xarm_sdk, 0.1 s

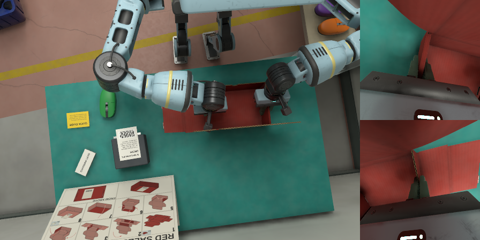R 525 -84 848, 16 -1 -99, -4 -100 0, 3. L 547 136 837, 44 -2 -90, -4 -100 0, 10. Base. Camera 603 -208 1869, -6 2 -100, 13 99 1
right.set_servo_cartesian([524.5, -84.2, 848.1, 179.9, -9.0, -2.1])
right.set_gripper_position(20)
left.set_servo_cartesian([547.0, 135.8, 836.6, 179.8, -25.9, -2.0])
left.set_gripper_position(80)
base.move(0.0, 0.0, 0.0)

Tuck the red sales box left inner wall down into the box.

right.set_servo_cartesian([526.0, -83.1, 845.2, 180.0, -8.5, -1.5])
right.set_gripper_position(2)
left.set_servo_cartesian([547.8, 133.7, 822.7, 179.8, -25.4, -2.0])
left.set_gripper_position(60)
